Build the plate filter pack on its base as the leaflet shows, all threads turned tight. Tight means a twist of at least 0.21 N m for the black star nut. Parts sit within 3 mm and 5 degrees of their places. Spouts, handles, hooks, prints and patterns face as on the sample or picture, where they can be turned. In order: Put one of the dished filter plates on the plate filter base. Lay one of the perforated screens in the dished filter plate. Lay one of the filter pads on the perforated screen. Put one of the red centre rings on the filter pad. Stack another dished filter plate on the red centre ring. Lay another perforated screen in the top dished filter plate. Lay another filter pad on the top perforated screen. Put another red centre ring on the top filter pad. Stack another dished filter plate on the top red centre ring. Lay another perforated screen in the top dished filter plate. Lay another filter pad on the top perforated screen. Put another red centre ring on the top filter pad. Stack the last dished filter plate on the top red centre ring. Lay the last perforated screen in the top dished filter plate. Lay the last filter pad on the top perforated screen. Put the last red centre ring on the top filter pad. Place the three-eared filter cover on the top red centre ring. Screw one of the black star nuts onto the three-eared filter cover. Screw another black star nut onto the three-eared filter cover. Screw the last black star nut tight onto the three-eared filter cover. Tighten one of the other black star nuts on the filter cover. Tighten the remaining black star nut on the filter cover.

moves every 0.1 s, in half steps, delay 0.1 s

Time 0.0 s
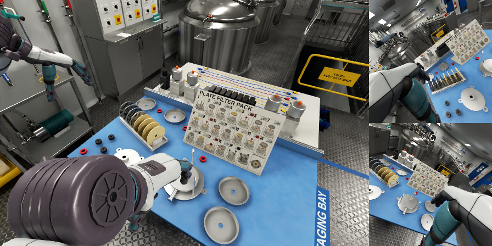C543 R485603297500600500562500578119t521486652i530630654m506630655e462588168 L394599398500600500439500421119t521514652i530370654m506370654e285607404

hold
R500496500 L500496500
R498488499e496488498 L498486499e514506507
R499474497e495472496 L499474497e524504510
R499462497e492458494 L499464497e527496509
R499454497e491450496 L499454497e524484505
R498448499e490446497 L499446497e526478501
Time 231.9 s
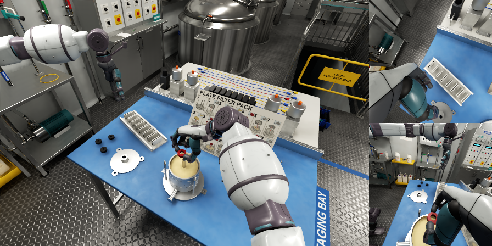C543 R499648360471593477435499576015t525533633i526582635m509556579e541606244 L424633437536571439536429439053t521479653i530405655m505405654e307578410

R507516499t501502499i501495498
R502510501t501501500i500497499m500500501
R500504500498500499500m500500502
R500500500t500501499m500499503
hold
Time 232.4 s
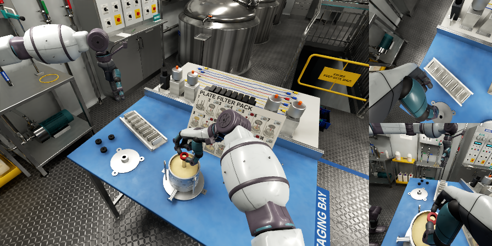C543 R500650359472593476435500576016t525533634i526582635m509556580e540607244 L424633437536571439536429439053t521479653i530405655m505405654e307578410

hold
hold
R500502500
R501506498
R501510498
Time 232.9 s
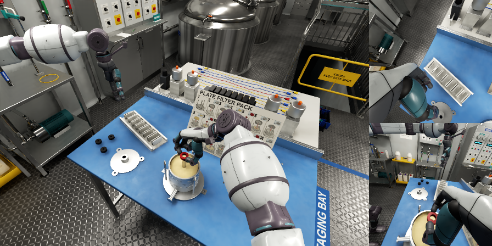C543 R501651359472593476435500576015t526533633i526582635m509555582e540607244 L424633437536571439536429439053t521479653i530405655m505405654e307578410

R501510498
R501510498
R501510498
R500510500
R500510500
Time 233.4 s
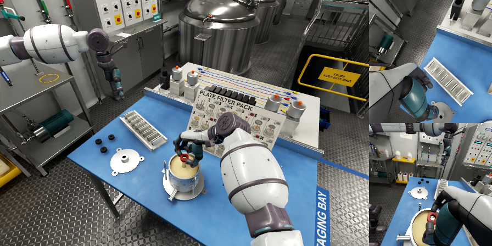C543 R501653359472593476435500576015t526533633i526582635m509555582e540608243 L424633437536571439536429439053t521479653i530405655m505405654e307578410

R500508500
hold
hold
hold
R498516499
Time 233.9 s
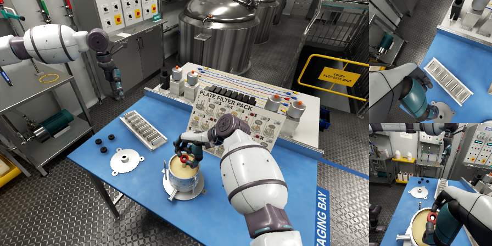C543 R501654359472593476435500576015t526533633i526582635m509555582e540609243 L424633437536571439536429439053t521479653i530405655m505405654e307578410

R498532499
R500546500
R502544501e499510502
R500538500e500504500
R500524500
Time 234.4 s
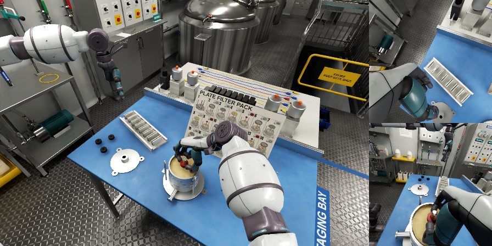C543 R501663359471593475435500576015t526533633i526582635m509555582e540611243 L424633437536571439536429439053t521479653i530405655m505405654e307578410

R498512499
R500504500
hold
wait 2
R500498500t499500500i500498499
R500494500t500499500i500499500
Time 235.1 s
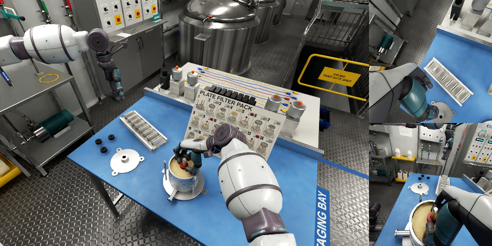C543 R501665359472593476435500576015t526533633i526582635m509555582e540611243 L424633437536571439536429439053t521479653i530405655m505405654e307578410

R500490500i500501500
R500484500
R500472500t500499500i500501500
R502454501t500498500i500501500 L501500498
R507430499501504498500t500497500i499503500 L501496485505502503500
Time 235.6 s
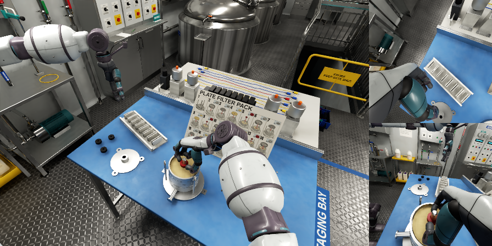C543 R501661359472593476435500576018t525531633i526583636m509555582e540611243 L424633437536571439536429439053t521479653i530405655m505405654e307578410

R519412498503510495500e502466483 L503496466513506504500
R548414497503522490500t499500500m500499505 L507516439522512509500
R574432494503530486500m500500507 L511546418531516510500
R595452493503536484500m500500508 L513574409536520513500e509492500
R603462494506538483500m500500506 L513584409538520514500e520486501
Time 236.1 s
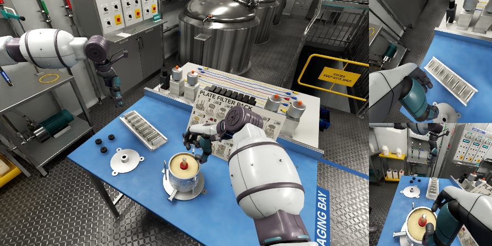C543 R511642358475595482448503586020t525529633i525586636m509554587e540604238 L425639425527582450534443425053t521479653i530405655m505405654e306576410

R606470496506538483500i500500499m500500504 L511586412538520514500
R604472497506536483500 L511586412539520512500
R605476495504536482500e496484471 L511588412539520512500
R604480497504536482500e496484471 L510588410536518513500
R606484496505536480500e496486476 L510582410536518513500
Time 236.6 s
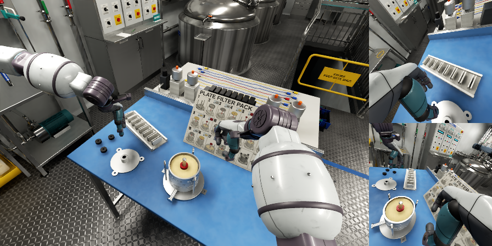C543 R538635358485598492479505598020t524530633i525586635m509554592e540600229 L427661404510597477524475406053t521479653i530405655m505405654e316575411

R606490496505536480500e496494476 L510578411534518512500
R603486499507536481500 L511550427529514509500
R595494497505534485500 L506532445519510507500
R572494499504526487500 L502512472
R547496499503516490500
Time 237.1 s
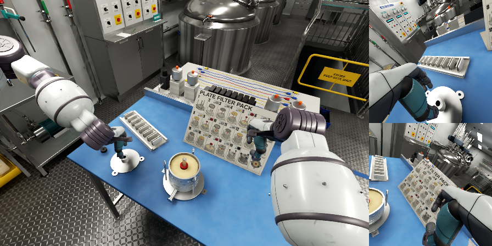C543 R564632357496600499510501600020t524530633i525586635m509554592e539598224 L429675387501600500513500401053t521479653i530405655m505405654e339577411

R521500502501508494500
R508500502 L499500502
hold
R500500500501500498500
hold
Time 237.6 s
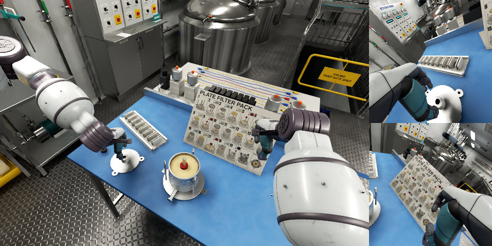C543 R568632357500600500515500599020t524530633i525586635m509554592e539598224 L429676386500600500513500401053t521479653i530405655m505405654e340577411

hold
L500518500
L500538500501500503500e517518502
L501558498e523530502
L503558499e518532504
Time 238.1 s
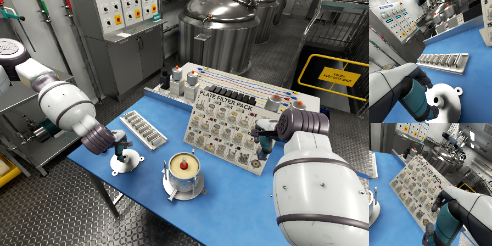C543 R568632357500600500515500599020t524530633i525586635m509554592e539598224 L429680386499600500513500401053t521479653i530405655m505405654e342579412

L501552498e514532503
L498540499
R500494500
L498508499
hold
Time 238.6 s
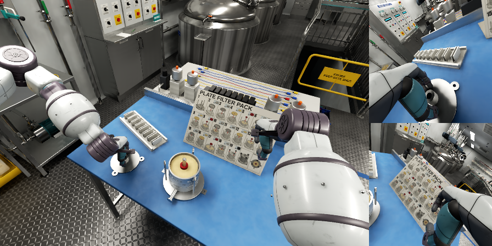C543 R568632357500600500515500599020t524530633i525586635m509554592e539598224 L429689386499600500513500401053t521479653i530405655m505405654e345585412

L500504500
hold
Lt500496500i500504500m500503500
Lt500492500i500507500m500507500
Lt500489500i500511500m500510500
Lt500488500i500512500m500511500
Lt501489500i500512500m500511500
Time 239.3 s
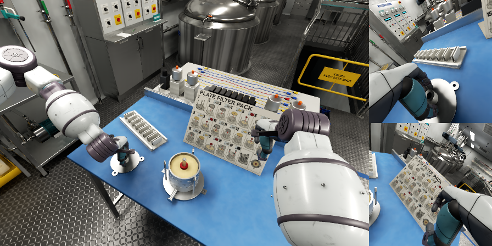C543 R568632357500600500515500599020t524530633i525586635m509554592e539598224 L429689386499600500513500401042t521474653i530412655m505411654e345586412

Lt501489500i500506500m500505500
Lt501501499i500501499m500505500
Lt501493498i500507498m500501499
Lt502484495i500514496m500504498
Lt503473492i500519494m501506497
